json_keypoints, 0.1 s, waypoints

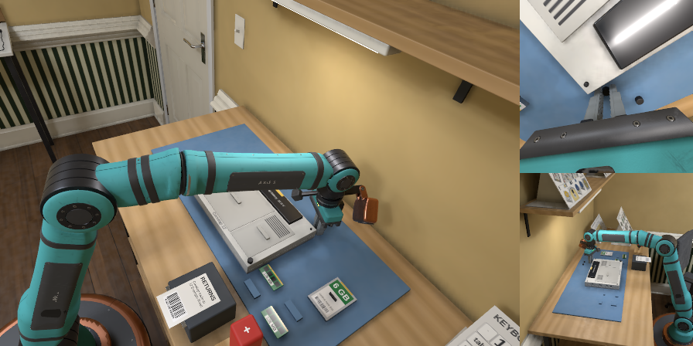R 719 -417 22, 0 0 -100, 59 81 0, 13. Base. Camera 134 -617 743, 60 44 -67, 65 -75 8
{"arm": {"points": [719.1, -416.7, 142.3, 709.4, -430.1, 22.3, 728.8, -403.8, 22.3]}, "base": [0.0, 0.0, 0.000]}

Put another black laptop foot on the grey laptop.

{"arm": {"points": [718.7, -416.1, 157.9, 710.3, -428.3, 38.0, 727.5, -405.0, 37.9]}, "base": [-0.4, 0.5, 0.000]}
